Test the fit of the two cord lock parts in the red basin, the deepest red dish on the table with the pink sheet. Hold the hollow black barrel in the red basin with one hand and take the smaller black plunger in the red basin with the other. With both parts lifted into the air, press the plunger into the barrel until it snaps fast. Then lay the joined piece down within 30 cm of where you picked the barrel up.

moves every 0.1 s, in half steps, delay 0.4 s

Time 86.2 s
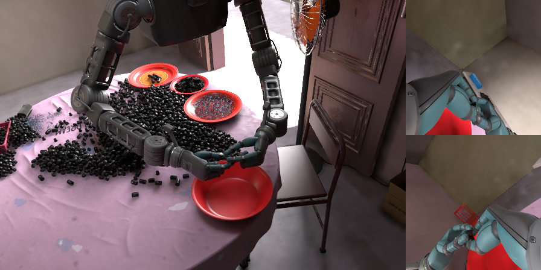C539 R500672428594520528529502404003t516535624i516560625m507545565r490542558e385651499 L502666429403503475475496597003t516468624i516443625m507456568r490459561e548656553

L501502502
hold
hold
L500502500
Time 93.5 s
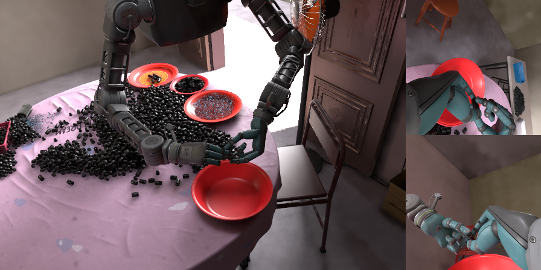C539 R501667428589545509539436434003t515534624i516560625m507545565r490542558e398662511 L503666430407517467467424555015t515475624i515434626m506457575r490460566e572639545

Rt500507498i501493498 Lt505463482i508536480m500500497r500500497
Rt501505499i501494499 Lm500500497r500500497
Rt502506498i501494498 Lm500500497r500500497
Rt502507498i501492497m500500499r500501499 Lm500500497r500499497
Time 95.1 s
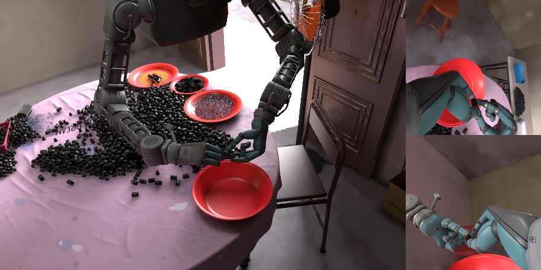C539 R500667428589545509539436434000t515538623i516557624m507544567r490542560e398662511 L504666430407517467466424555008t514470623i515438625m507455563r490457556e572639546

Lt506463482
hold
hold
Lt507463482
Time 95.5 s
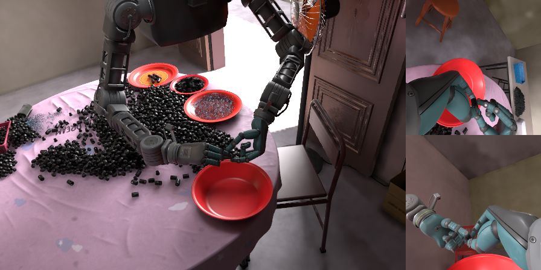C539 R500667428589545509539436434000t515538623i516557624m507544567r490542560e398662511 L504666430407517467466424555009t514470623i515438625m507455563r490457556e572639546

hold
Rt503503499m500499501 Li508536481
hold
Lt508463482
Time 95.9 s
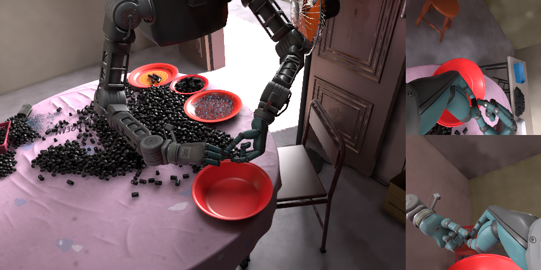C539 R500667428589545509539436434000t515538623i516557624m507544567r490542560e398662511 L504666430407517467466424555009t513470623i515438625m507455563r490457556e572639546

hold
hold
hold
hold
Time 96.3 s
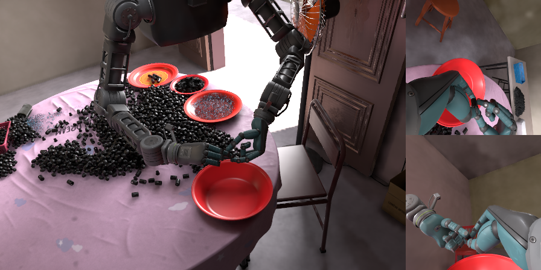C539 R500667428589545509539436434000t515537623i516557624m507544568r490542560e398662511 L504666430407517467466424555008t513470623i515438625m507455563r490457556e572639546

hold
hold
hold
Lt505463482
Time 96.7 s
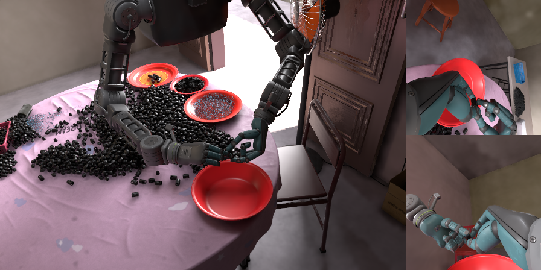C539 R500667428589545509539436434000t516537623i516557624m507543568r490542560e398662511 L504666430407517467466424555009t515470623i515438625m507455563r490457556e572639546

hold
hold
hold
hold
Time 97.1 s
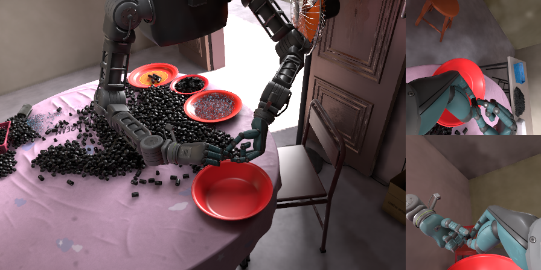C539 R500667428589545509539436434000t516537623i516557624m507543568r490542560e398662511 L504666430407517467466424555009t516470623i515438625m507455563r490457556e572639546

hold
hold
hold
hold
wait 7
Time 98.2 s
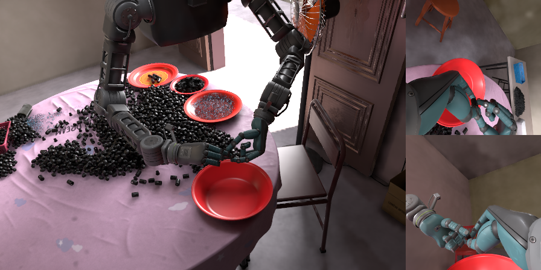C539 R500667428589545509539436434000t516537623i516557624m507543568r490542560e398662511 L504666430407517467466424555009t515470623i515438625m507455563r490457556e572639546

hold
hold
hold
hold
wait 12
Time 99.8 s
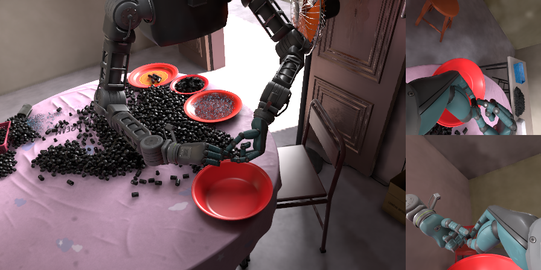C539 R500667428589545509539436434000t516537623i516557624m507543568r490542560e398662511 L504666430407517467466424555009t515470623i515438625m507455563r490457556e572639546

Lt505463482
hold
hold
hold
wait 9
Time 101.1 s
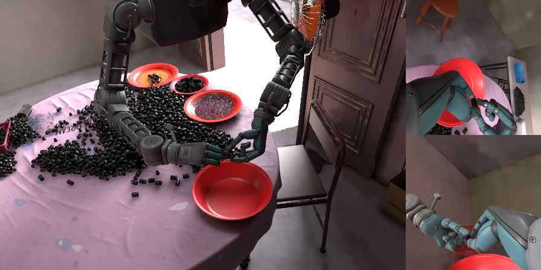C539 R500667428589545509539436434000t516537623i516557624m507543568r490542560e398662511 L504666430407517467466424555009t515470623i515438625m507455563r490457556e572639546

hold
Li507536481
hold
hold
Li507536481
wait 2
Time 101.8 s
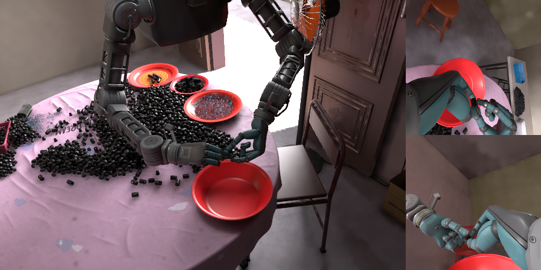C539 R500667428589545509539436434000t516537623i516557624m507543568r490542560e398662511 L504666430407517467466424555009t515470623i516438625m507455563r490457556e572639546

hold
hold
hold
hold
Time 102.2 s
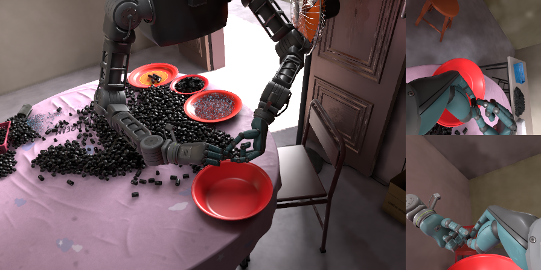C539 R500667428589545509539436434000t516537623i516557624m507543568r490542560e398662511 L504666430407517467466424555009t514470623i516438625m507455563r490457556e572639546

hold
hold
hold
Lt507463482
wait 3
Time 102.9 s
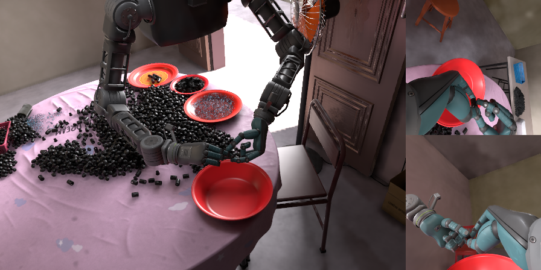C539 R500667428589545509539436434000t516537623i516557624m507543568r490542560e398662511 L504666430407517467466424555009t514470623i515438625m507455563r490457556e572639546

hold
hold
hold
Rt501501500i500498500 Lt506468486i506530486
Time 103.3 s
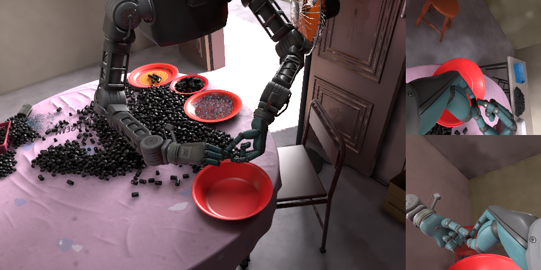C539 R500667428589545509539436434000t516538623i516557624m507543568r490542560e398662511 L504666430407517467466424555009t515470623i515438625m507455563r490457556e572639546

Rt500499500i500501500 Lt505473489i505526489
Rt500498500i500502500 Lt504476491i504523491
Rt500496500i499504500 Lt504479493i504521493
Rt500487500i499513500m500500502r500499502 Lt503481493i503519493
Rt500484500i500515500m500499503r500499504 Lt503482494i503518494
Rt500488501i500512500m499500504r500499504 Lt502483495
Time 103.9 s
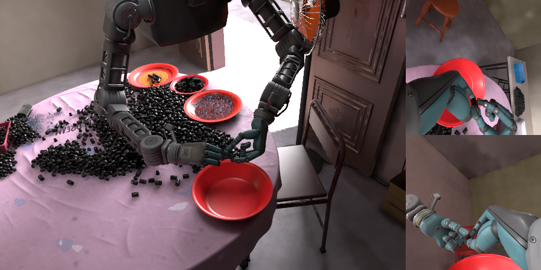C539 R500667428589545509539436434000t516537623i516557625m507543568r490542560e398662511 L504666430407517467466424555009t515470623i515438625m507455563r490457556e572639546

Rt499495501i500504501m499500504r500499503 Lt501484495i503517494
Rt499500501r500500502
Ri500498500 Lt501484495i503516495
R496498500r500500501
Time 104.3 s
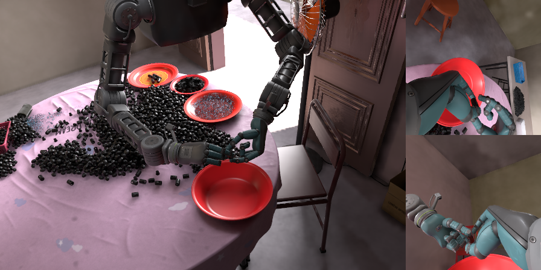C539 R501667428589545509539436434015t516526623i515569625m507543570r490541562e398662511 L503666430407517467467424555009t517470623i515437625m507455563r490457556e572639545

R490496498 Li502516495
R479492497 Lt501485496
R467486496
R459484493504500505500 L500502500499500498500
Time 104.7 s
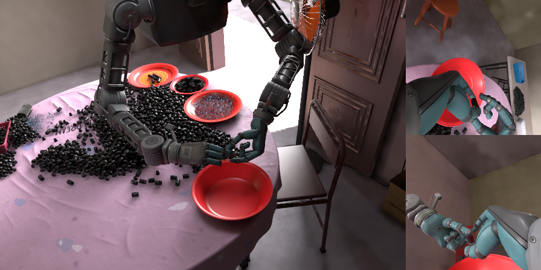C539 R501667428589545509539436434022t515521625i515573625m506543574r490541565e398662511 L503666430407517467467424555010t516471624i516437625m507455563r490457556e572639545

R460484490510500511500 L499504498496502497500i503515495
R464488490512500516500 L498506496494506492500
R469492490516502521500e427444457 L498510496491508485500
R469494490520502524500 L498514496488512479500i502515495
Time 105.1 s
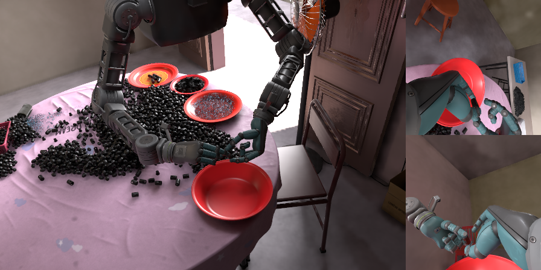C539 R496665427589545509539436434021t515521625i515572625m506543574r490540566e395661512 L504666430407517467467424555010t516471624i515437625m507455563r490457556e572639545

R465492487521502526500 L497518495484514476500t501484495
R462492485521502526500 L497518493484516475500
R462490485520502524500 L497520495483516473500
R465492487517502523500 L497520495483516473500t501485495
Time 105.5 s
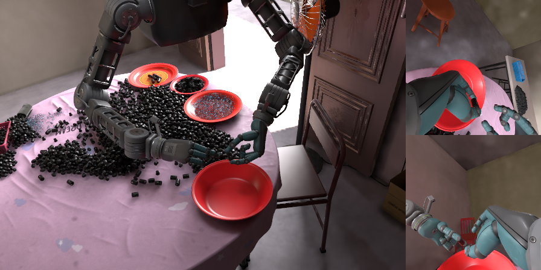C539 R488663426583554513546448428021t515521625i515572625m506543574r490540566e383653507 L503668430407523470463429561010t516471624i516437625m507455563r490457556e571639545

R471494489516500521500 L497520495483514473500
R478496490512500516500 L496520495483516473500
R486498493509500509500 L496520495483516473500e500486487
R493500499504500505500 L497520495483516473500e500486487
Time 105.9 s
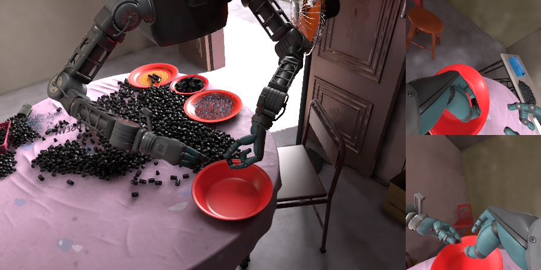C539 R480662423573565521552467421021t515521625i515572625m506543574r490540566e370638496 L503672429410536477460444572010t516471624i516437625m507455563r490457556e571637543

L497520495485514472500
L496520495485516472500
L494518496483516473500
L496516497483516473500
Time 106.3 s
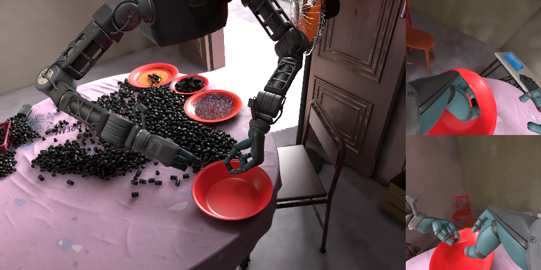C539 R476661421566570526554479419021t515521625i515572625m506543574r490540566e366628491 L502677428415550482459462583010t516471624i516437625m507455563r490457556e570636541

L498514496483516473500
L496514497484516475500
L496514495484514475500
L493528494488512479500
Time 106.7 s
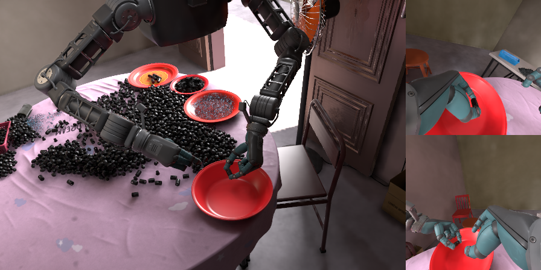C539 R475661421566570526554479419021t515521625i515572625m506543574r490540566e366628491 L502681427425564484464480591010t516471624i516437625m507455563r490457556e569634539

L494548492492508488500
L494556492497502495500
L494550492
L497534493e481502491
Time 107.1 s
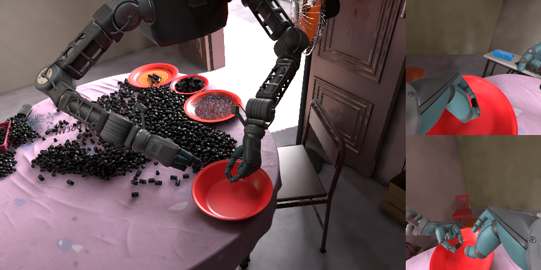C539 R476661421566570526554479419021t515521625i515572625m506543574r490540566e366628491 L501685426435575483471497596010t516471624i516437625m507455563r490457556e568633537

L499524494e488498493
L501514497
L499506498
L500504500
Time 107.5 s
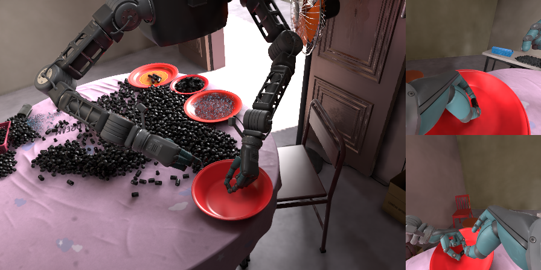C539 R476661422566570526554479419021t515521625i515572625m506543574r490540566e366628491 L500694425438577483474500596010t516471624i516437625m507455563r490457556e563635536

hold
L500500500
hold
hold
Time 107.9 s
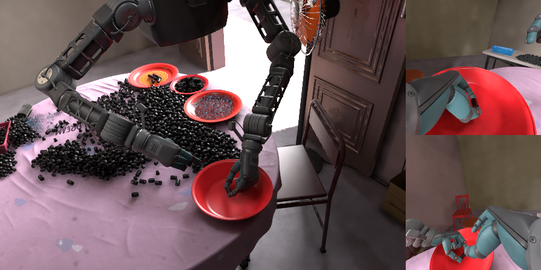C539 R476661422566570526554479419021t515521625i515572625m506543574r490540566e366628491 L500697424438577483473500596010t516471624i516437625m507455563r490457556e561635535

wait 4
Lt501485496
hold
hold
L500504500
L500506500
L500508500
L500506500
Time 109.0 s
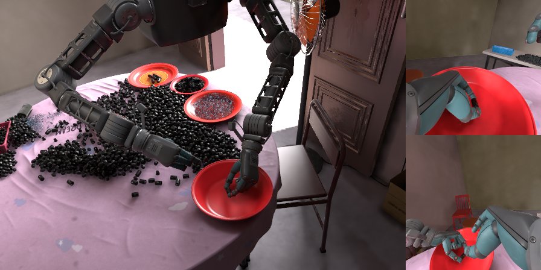C539 R476661421566570526554479419021t515521625i515572625m506543574r490540566e366628491 L500698424438577483473500596010t516471624i516437625m507455563r490457556e561635535

L500506500
L500504500
L500504500
hold
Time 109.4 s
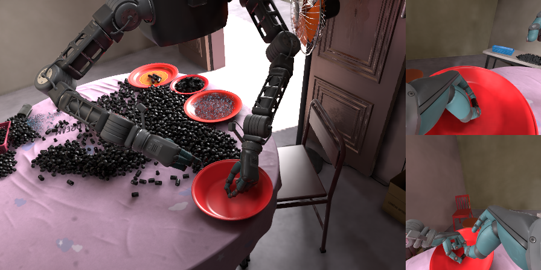C539 R476661421566570526554479419021t515521625i515572625m506543574r490540566e366628491 L500698424438577483473500596010t516471624i516437625m507455563r490457556e561635535

hold
hold
hold
hold
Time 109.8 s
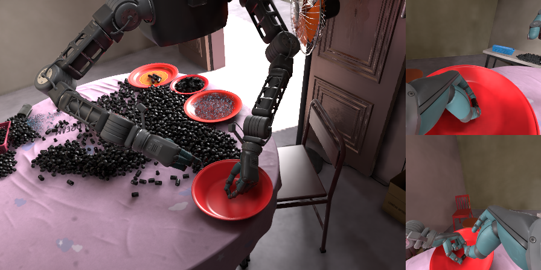C539 R476661421566570526554479419021t515521625i515572625m506543574r490540566e366628491 L500699424438577483473500596010t516471624i516437625m507455563r490457556e560636534

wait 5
L500502500
hold
L500504500
hold
hold
L498502501t500488497i501512497
Lt500496499i500504499
L498500501t500501500i500499500
Lt500503500i500497500
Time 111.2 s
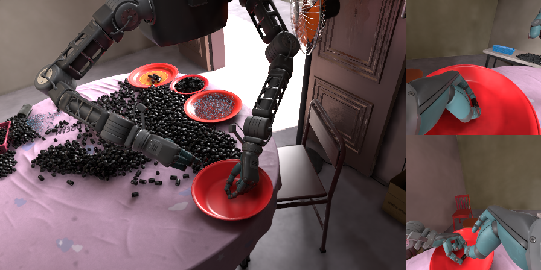C539 R476661421566570526554479419021t515521625i515572625m506543574r490540566e366628491 L500700424438576483473500596010t516471624i516437625m507455563r490457556e560636534

Lt500505500i500495500
Lt500507500i500492500m500501505r500502504
Lt499507500i500492500m500501506r500503506
Li499494499m500500506r500502507
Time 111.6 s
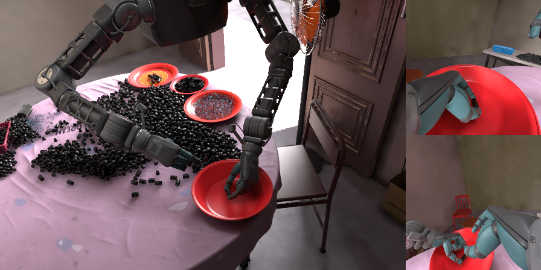C539 R476661421566570526554479419021t515521625i515572625m506543574r490540566e366628491 L500700424438577483473500596011t516472624i516436626m507455563r490457556e560636534

Lt498504501i499499500m500500506r500500506
Lm500500505r500500504
Li500502500m500501504
R500500500 Lt498501500r500500501
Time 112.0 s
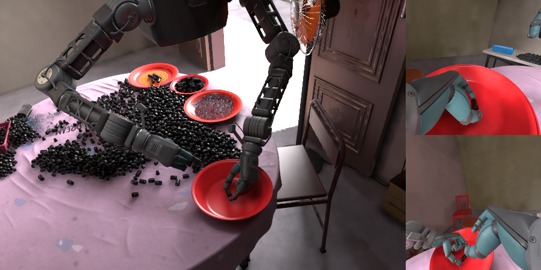C539 R476661421566570526554479419021t515521625i515572625m506543574r490540566e366628491 L500700424438577483473500596021t516478624i516429626m507456567r490459559e560636535

Lt498500500i500501500
hold
L503496501
L505486502t498501500i500499500
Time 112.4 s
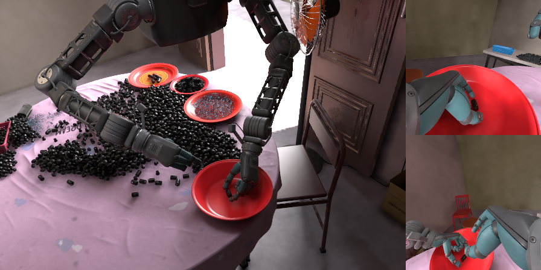C539 R476661421566570526554479419021t515521625i515572625m506543574r490540566e366628491 L500699424438576483473500596023t516481625i515428625m507457574r490460566e560636534

L511470504
L514454507t500504500i500495500
L523442516t501503500i500495500
L527436525499498498500
L530436537499496498500e559488532
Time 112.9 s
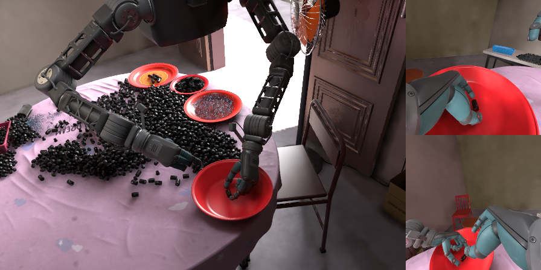C539 R475661421566570526554479419021t515521625i515572625m506543574r490540566e366628491 L501698424438577483473500596024t514481625i515427625m507457574r490460566e561636535

L528440542501496497500
L531442543501496497500
L530444541502496499500
L527450538502496499500
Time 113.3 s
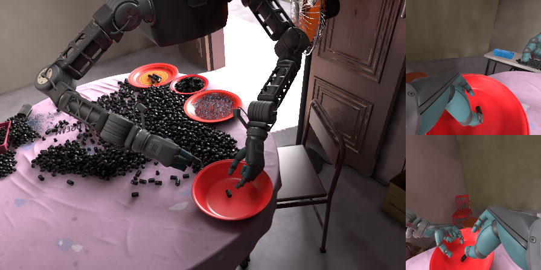C539 R476661421566570526554479419021t515521625i515572625m506543574r490540566e366628491 L505686428439577482472501596029t515484625i515423625m507457574r490460566e569634539

L522458532501496497500
L515472522
L509482514
L505492506
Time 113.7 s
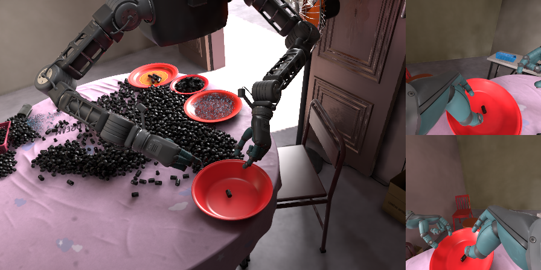C539 R476661421566570526554479419021t515521625i515572625m506543574r490540566e366628491 L511676435441578480469501595030t515484625i515422625m507457574r490460566e580632546

hold
hold
hold
hold
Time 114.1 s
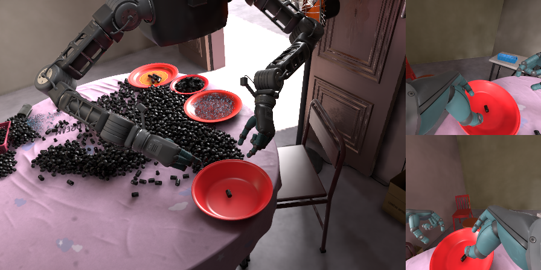C539 R476661421566570526554479419021t515521625i515572625m506543574r490540566e366628491 L515669441442579479467501595030t515484625i515422625m507457574r490460566e585630550

hold
hold
hold
hold
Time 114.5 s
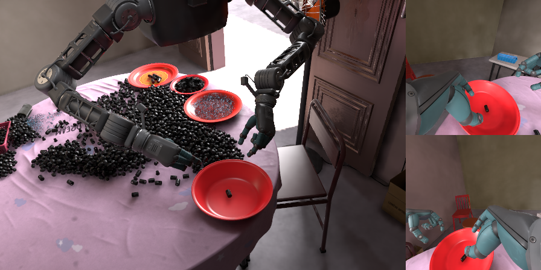C539 R476661421566570526554479419021t515521625i515572625m506543574r490540566e366628491 L515669441442579480467501595030t515484625i515422625m507457574r490460566e586630550

hold
hold
hold
hold
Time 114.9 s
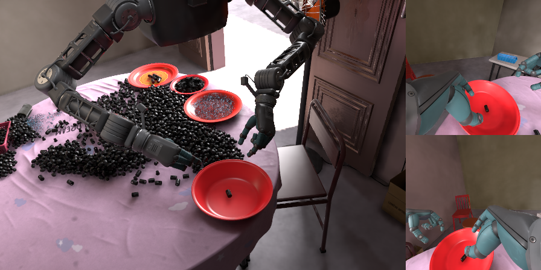C539 R476661421566570526554479419021t515521625i515572625m506543574r490540566e366628491 L515669441442579480468501595030t515484625i515422625m507457574r490460566e586630550

done
